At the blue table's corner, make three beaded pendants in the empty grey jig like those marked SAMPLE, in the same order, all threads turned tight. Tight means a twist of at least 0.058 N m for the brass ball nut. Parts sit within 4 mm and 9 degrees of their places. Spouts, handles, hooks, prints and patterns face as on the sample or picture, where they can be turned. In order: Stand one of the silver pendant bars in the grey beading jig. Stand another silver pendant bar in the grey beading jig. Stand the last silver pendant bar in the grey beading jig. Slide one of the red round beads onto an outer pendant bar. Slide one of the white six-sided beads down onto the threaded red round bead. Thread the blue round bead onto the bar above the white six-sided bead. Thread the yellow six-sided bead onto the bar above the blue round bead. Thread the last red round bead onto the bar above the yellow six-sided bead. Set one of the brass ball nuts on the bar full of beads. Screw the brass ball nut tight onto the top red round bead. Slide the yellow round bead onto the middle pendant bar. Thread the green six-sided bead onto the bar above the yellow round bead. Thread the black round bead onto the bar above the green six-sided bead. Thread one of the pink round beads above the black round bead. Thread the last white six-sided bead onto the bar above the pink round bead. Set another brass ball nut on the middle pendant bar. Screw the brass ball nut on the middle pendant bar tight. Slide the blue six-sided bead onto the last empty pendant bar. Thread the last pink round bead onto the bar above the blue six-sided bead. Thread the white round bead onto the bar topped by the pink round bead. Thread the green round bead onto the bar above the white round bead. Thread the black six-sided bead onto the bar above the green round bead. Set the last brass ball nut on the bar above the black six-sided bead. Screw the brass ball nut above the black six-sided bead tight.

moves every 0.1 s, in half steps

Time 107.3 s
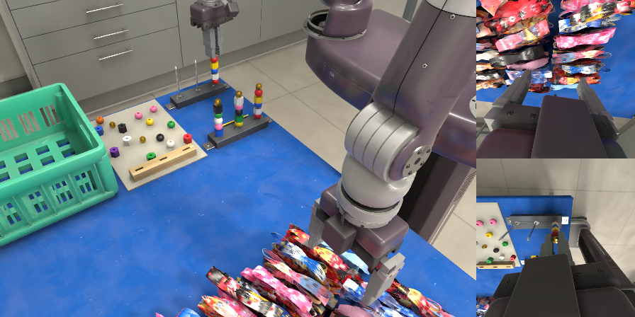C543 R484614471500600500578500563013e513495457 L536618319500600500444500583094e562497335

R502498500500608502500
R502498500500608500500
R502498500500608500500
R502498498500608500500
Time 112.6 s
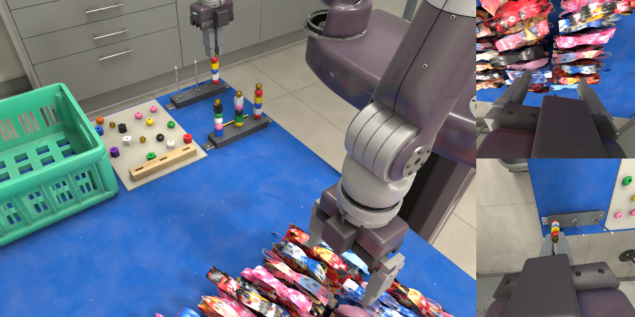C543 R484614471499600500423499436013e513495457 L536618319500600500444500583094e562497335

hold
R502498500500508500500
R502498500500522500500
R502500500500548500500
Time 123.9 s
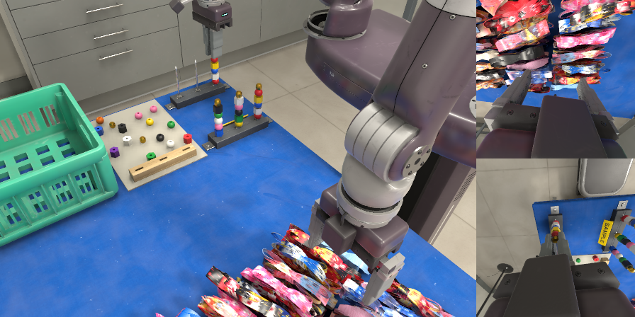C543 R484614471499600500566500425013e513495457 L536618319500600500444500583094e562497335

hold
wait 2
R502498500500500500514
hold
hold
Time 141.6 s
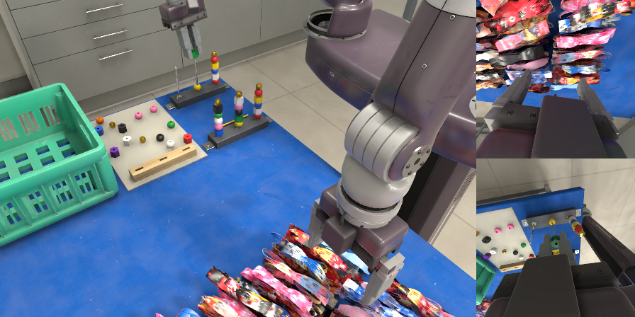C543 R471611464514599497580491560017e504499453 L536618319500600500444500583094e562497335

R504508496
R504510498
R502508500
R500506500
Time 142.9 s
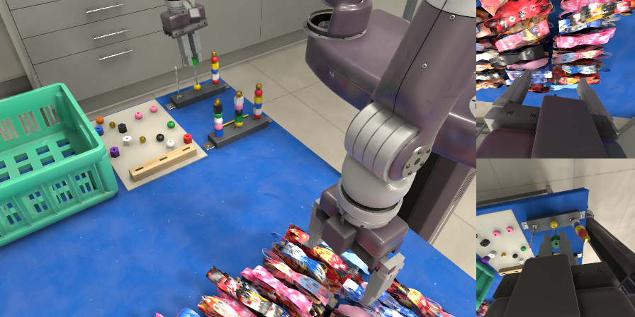C543 R471616464512599497580492560017e502501454 L536618319500600500444500583094e562497335

R504502500503500508500
R506510500505500514500
R506516500503500516500
R504520500503500514500
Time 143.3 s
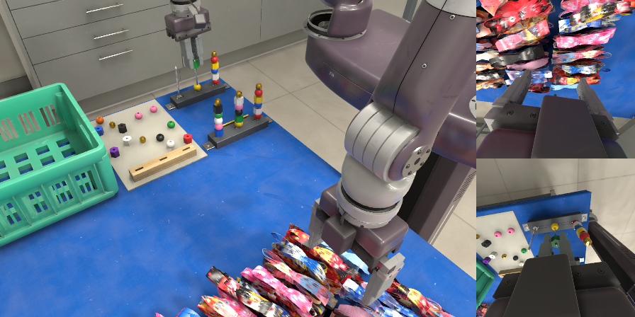C543 R471618463504600499580498559017e503501454 L536618319500600500444500583094e562497335

R504534500503500508500
R502544500
R502540500500500502500
R502532500
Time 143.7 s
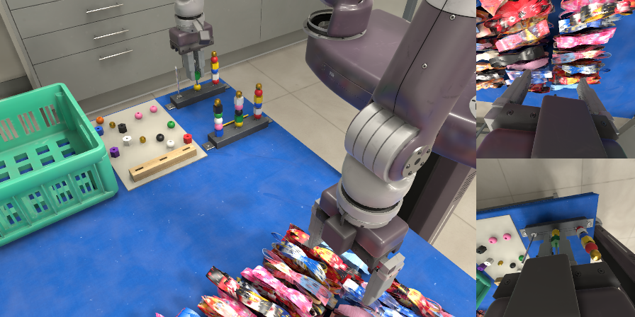C543 R472627463501600500580500559017e499506455 L536618319500600500444500583094e562497335

R504520500
R504510500
hold
R502500500500500500510
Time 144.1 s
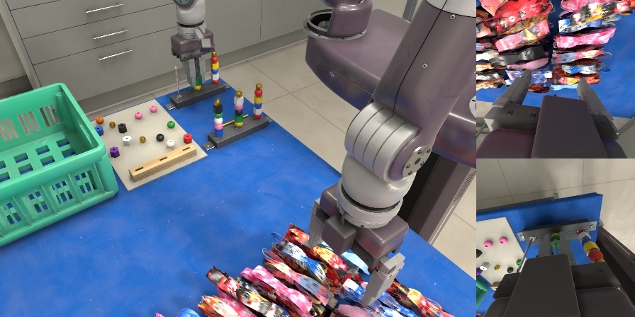C543 R472630464500600500580500559017e498509455 L536618319500600500444500583094e562497335

R502498500500500500509
hold
hold
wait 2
R502480500500494502500
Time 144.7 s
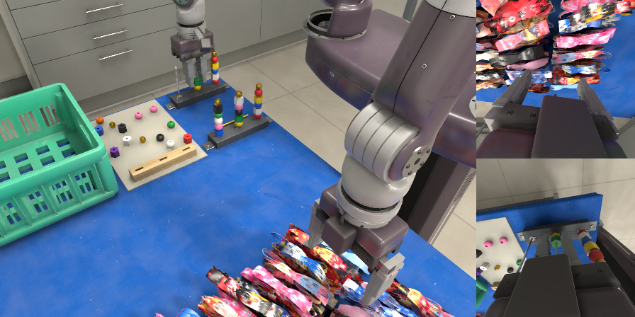C543 R472630464500600500580500559026e498509455 L536618319500600500444500583094e562497335

R502458500500490500500
R504430500500484500500
R504414498500478500500
R499428490500476500500
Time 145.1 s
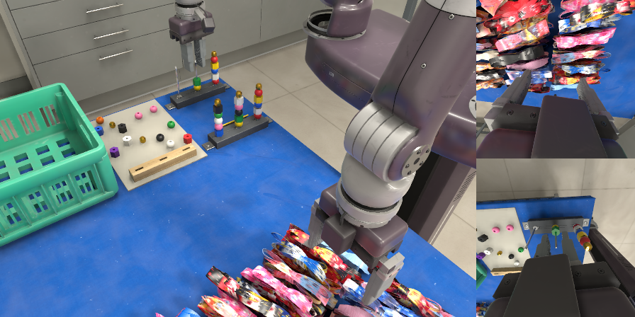C543 R472617463499600500573500569026e505499453 L536618320500600500444500583094e562497335

R492456476500474500500
R480488447500474498500
R470512422500474498500
R467526408500474500500
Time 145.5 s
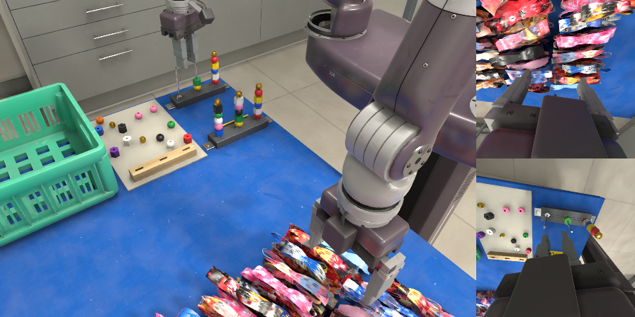C543 R468613453500600501558499582026e505497446 L536618320500600500444500583094e562497335

R467532404498476502500
R467536404498476500500
R467540406498474500500
R467544408498474502500
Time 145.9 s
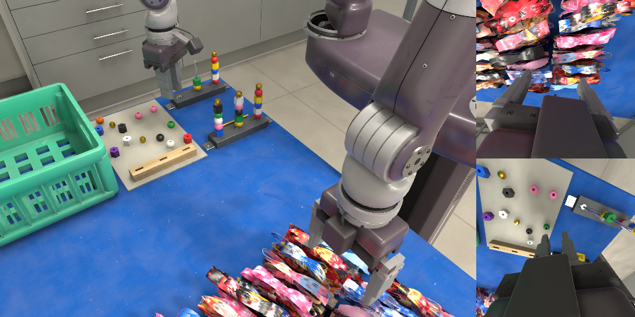C543 R460621432500600501541499591026e497505434 L536618319500600500444500583094e562497335

R470544414498476502500
R477540433498476502500
R485534457498476502500
R492524478498482502500
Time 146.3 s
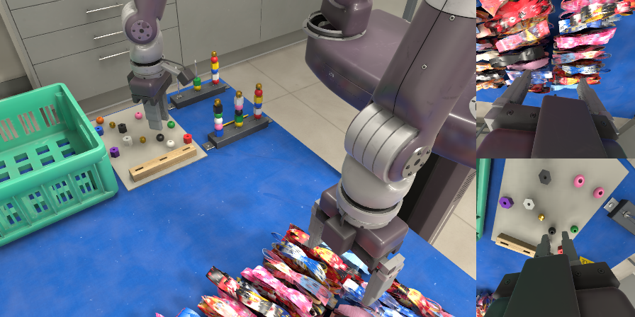C543 R454630417500600501523499597026e491514425 L536618319500600500444500583094e562497335

R500514494498492500500
R502506500498496500500
hold
hold
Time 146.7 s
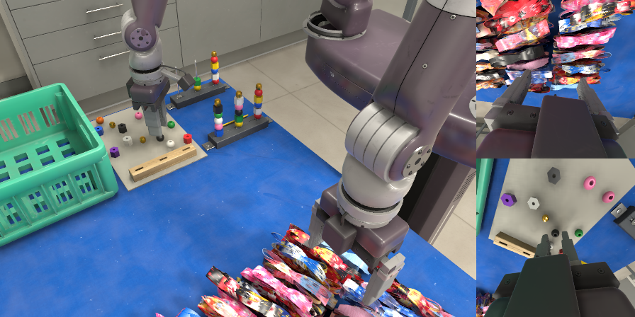C543 R454632416500600500518500598026e490515425 L536618319500600500444500583094e562497335

hold
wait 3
R502510500
R502522500
R502524500
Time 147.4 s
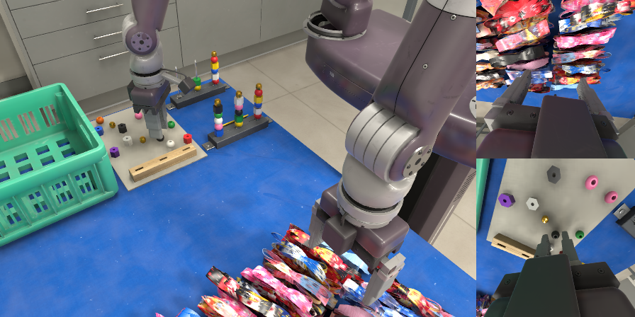C543 R454635416500600500519500598026e489517424 L536618319500600500444500583094e562497335

R502522500
R502516500
R502510500
hold
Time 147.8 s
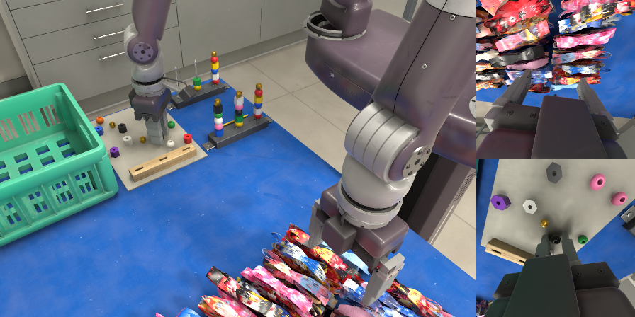C543 R454639416500600500519500598026e487520424 L536618319500600500444500583094e562497335

hold
R502498500500500500474
hold
hold
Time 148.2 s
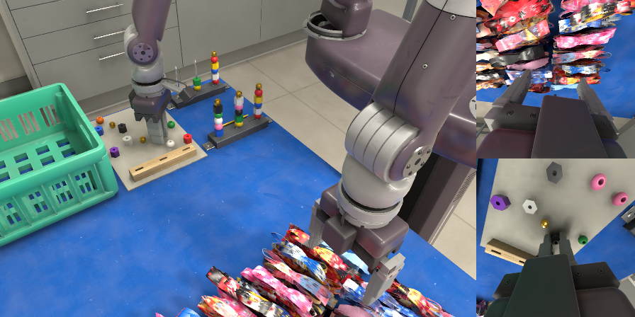C543 R454639416500600500519500598017e487521424 L536618319500600500444500583094e562497335

hold
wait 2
R507484512500494500500
R512466527500486500500
R522450551500476500500
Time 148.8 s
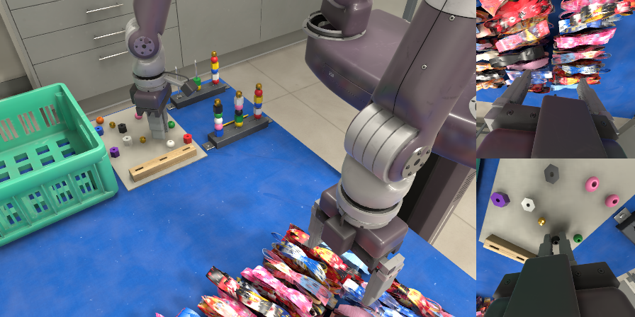C543 R455635419500600500513500599017e488517426 L536618319500600500444500583094e562497335

R531438570500468500500
R534436582500464500500
R536438586502464500500
R536440588502464498500
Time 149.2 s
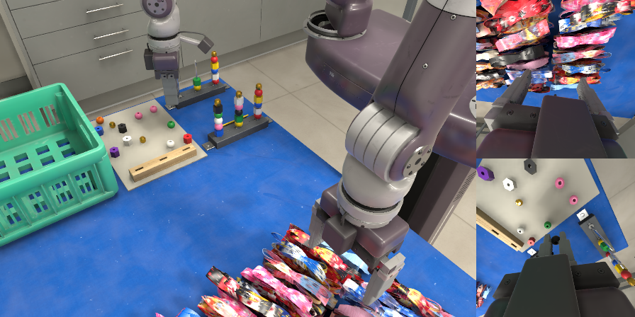C543 R462622435498600499488501599017e497505437 L536618320500600500444500583094e562497335

R536442588502464498500
R536446590502464498500
R536450588502464500500
R531466572502464500500
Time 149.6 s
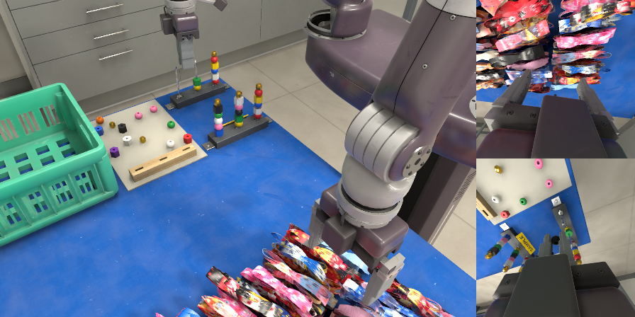C543 R469610455498600499461500592017e508495448 L536618319500600500444500583094e562497335

R524482554502466498500
R512498531502476498500
R505506512502486500500
R502506502
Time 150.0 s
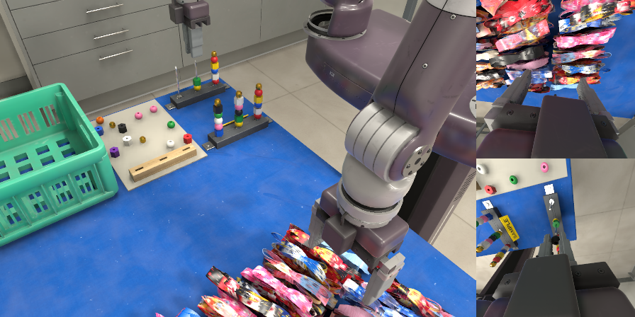C543 R472609463499600500444500583017e510495451 L536618319500600500444500583094e562498335

hold
hold
hold
hold
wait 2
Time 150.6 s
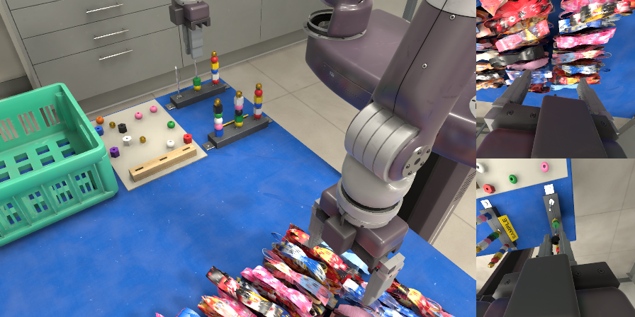C543 R472610463499600500444500583017e510495451 L536618319500600500444500583094e562497335

R502508500
R502516502
R502518502
R502520500
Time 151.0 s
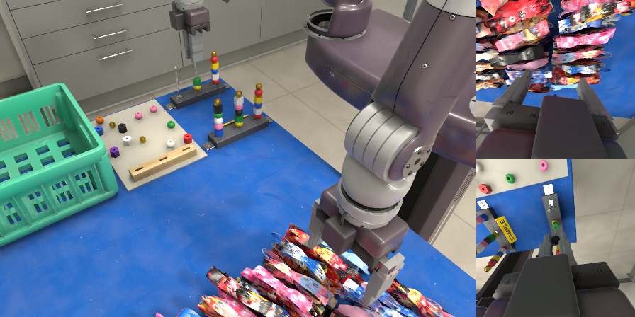C543 R472614463499600500444500583017e508497452 L536618319500600500444500583094e562497335

R504528500
R504538500
R502544500
R502542500
